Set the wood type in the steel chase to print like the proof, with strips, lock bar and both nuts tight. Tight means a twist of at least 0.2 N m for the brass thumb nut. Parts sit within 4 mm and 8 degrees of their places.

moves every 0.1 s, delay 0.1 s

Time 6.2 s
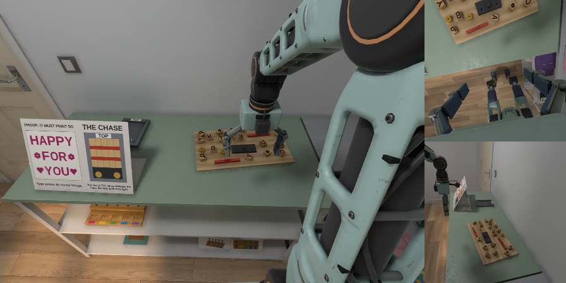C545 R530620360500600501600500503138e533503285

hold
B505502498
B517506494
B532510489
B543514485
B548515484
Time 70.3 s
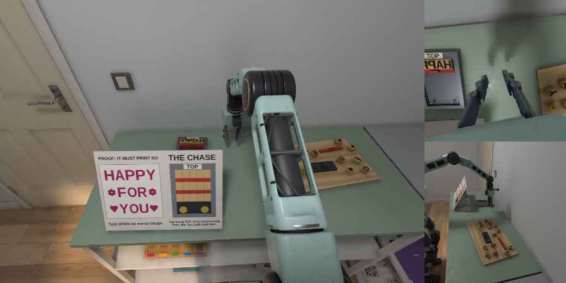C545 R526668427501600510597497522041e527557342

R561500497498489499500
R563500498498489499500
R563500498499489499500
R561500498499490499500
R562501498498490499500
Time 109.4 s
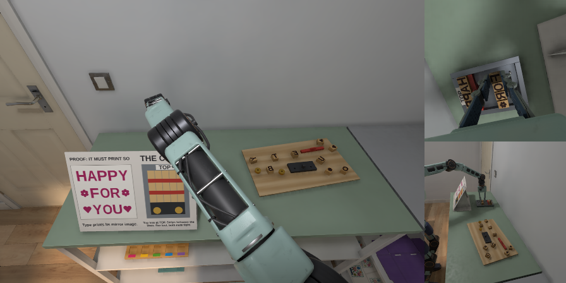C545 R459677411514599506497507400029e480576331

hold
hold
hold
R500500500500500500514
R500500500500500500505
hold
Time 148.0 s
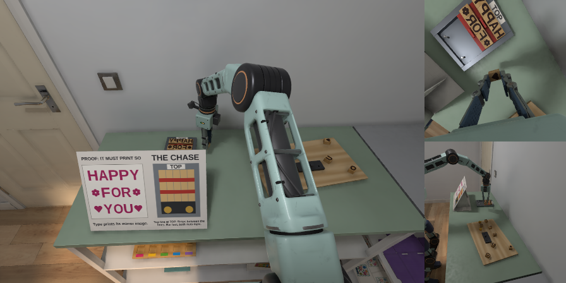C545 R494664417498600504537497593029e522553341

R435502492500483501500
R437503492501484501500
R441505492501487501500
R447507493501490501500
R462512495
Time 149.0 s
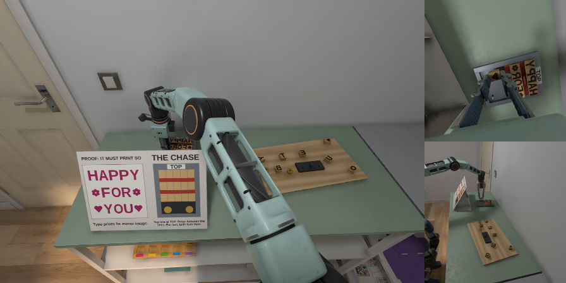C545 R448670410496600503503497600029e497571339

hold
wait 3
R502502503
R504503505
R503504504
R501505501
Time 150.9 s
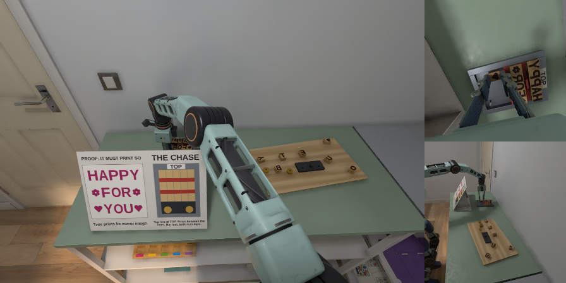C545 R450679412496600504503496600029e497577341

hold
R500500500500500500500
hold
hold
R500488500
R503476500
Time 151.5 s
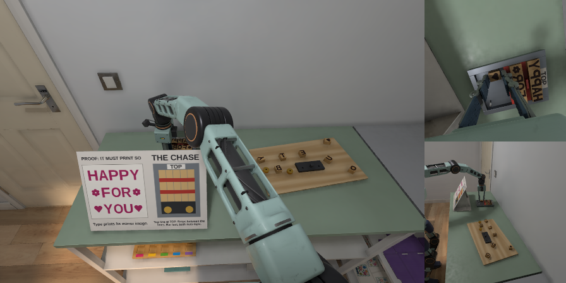C545 R450679412496600504503496600034e497577341

R519473499500502500500
R537480499500505500503
R552488499500510500503
R558493498499515500504
R561497498499521500500
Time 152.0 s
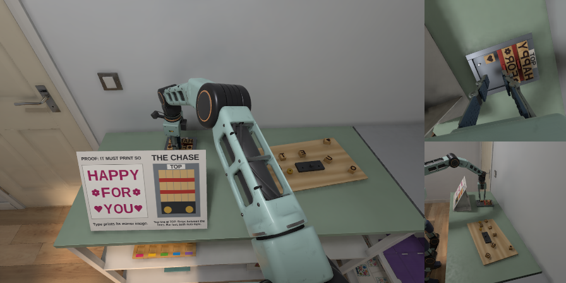C545 R464668411497600505511496599037e507561340

R562499499499525500500
R561500499499526500500
R561500499500526500503
R562500498500527499500
R561500498500527499500
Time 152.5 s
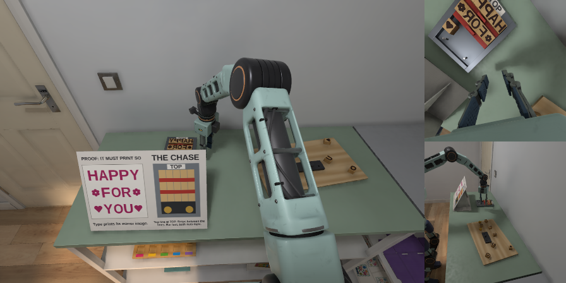C545 R497668411498600505553497584041e523549338

R560500498500526500500
R560500499500526500500
R562500499500527500500
R560500498501527500500
R561500498501526500500
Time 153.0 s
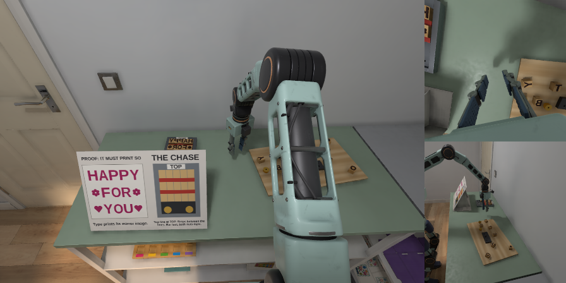C545 R530668410500600506588497548041e535544336

R562499499501526500500
R562500499501527500500
R561500499501527500500
R562500498501527501500
R561500498502526501500
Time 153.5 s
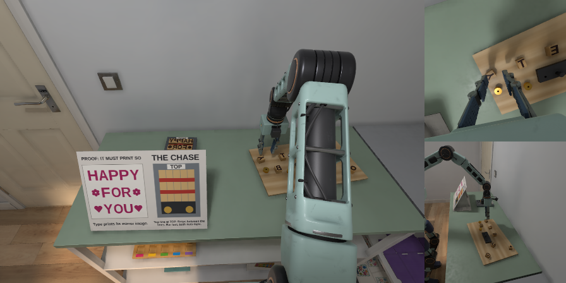C545 R564668409503600507600497499041e547545335

R562501498502527500500
R561500499502527500500
R560500499502526501500
R562500499502526501500
R561501498502524500500
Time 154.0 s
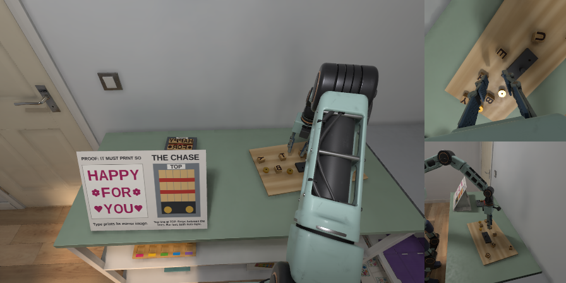C545 R597667408504600509587500451041e561551335

R560502499502521500500
R557503499502516500500
R550505499501511500500
R536509500501506500500
R524512500
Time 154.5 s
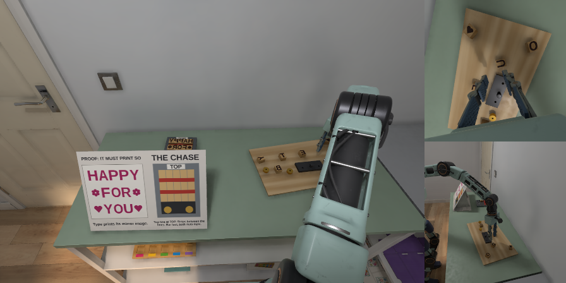C545 R628669407506599509565503424041e575567335

R511509500
R504503500
hold
hold
R500505501
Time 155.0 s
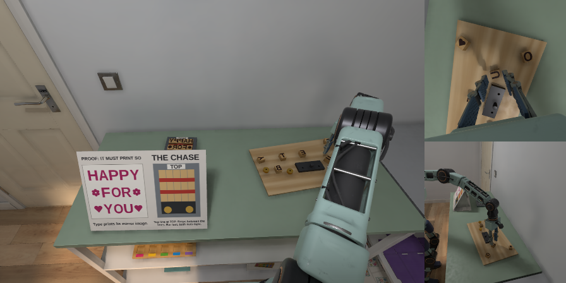C545 R635672407506599509564503423041e580574334

R500510502499499500500
R500513501
R501512501
R501508501
R500505501
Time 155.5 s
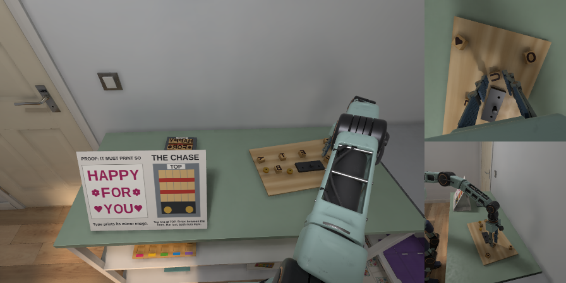C545 R634676407506599508564502424041e580580335

hold
hold
hold
R500500500500499500481
hold
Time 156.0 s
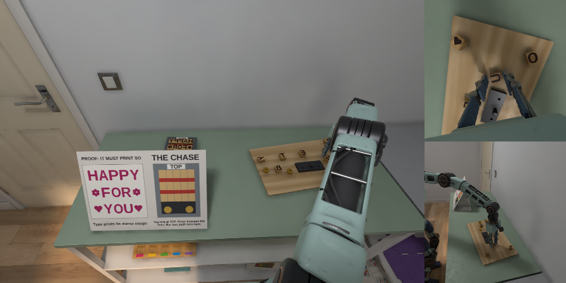C545 R635678408506599509565503424041e580581335

R501500500500500500500
hold
hold
hold
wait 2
R500487500
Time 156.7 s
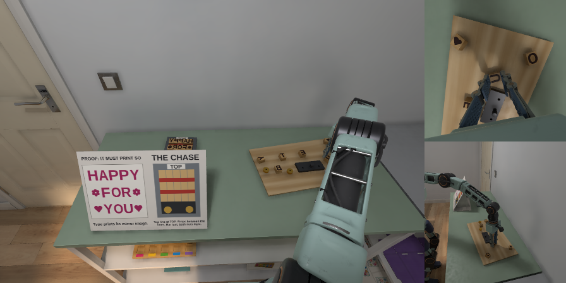C545 R635678408506599509565503424029e580581335

R497474500
R482467500500501500500
R464471501500502500500
R448480501499504500500
R439490500499505501500
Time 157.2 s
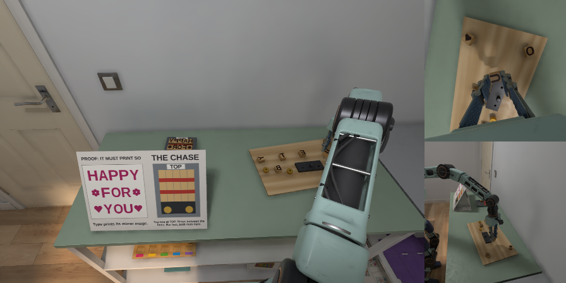C545 R627666408506599510564503423029e574565335

R436496501499507501500
R435498501499508500500
R436500501499509500500
R435500501499509500500
R436500501499509501500
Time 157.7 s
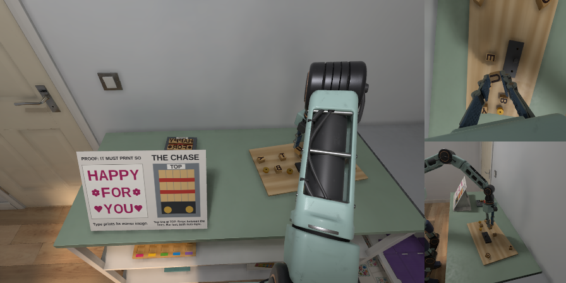C545 R593664409507599508553503415029e553549336

R435500501499509501500
R436500502500508500500
R436500502500508500500
R436500501499509500500
R436500501499509500500
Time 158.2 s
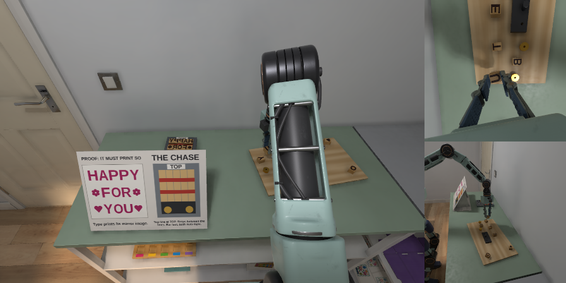C545 R558664409508599507538503408029e531544336

R436500501500508500500
R436500502500508500500
R435500502500509500500
R435500502500509500500
R435500501500509500500
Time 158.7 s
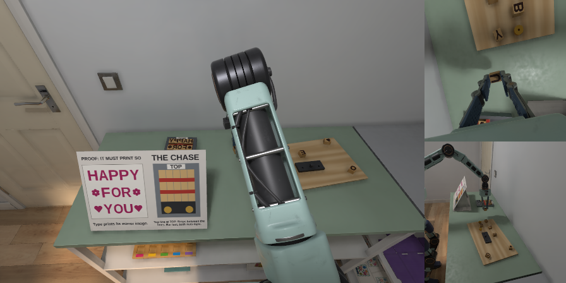C545 R523664410509599505523502403029e510546334

R435500502500508500500
R436501502501508500500
R435501502501509500500
R436500502501508500500
R437501502500507500500
